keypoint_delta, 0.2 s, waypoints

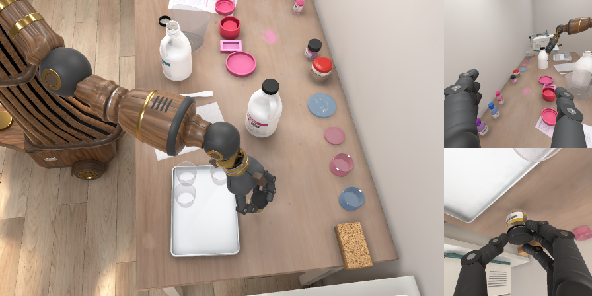R 121 828 294, 42 89 -20, 52 -5 85, 36, tips 0 -24 144, 23 21 146, 0 30 147, -23 14 144. L 87 658 1174, 45 12 -89, -88 27 -40, 126, tips 0 76 145, 23 -74 147, 0 -74 147, -23 -74 147. Camera 1677, 3 89 46, 100 -4 0

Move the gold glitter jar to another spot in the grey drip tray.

R497497501509498513493499487t500514495i500493498m500479494r500501500 L497499502499500501499500500
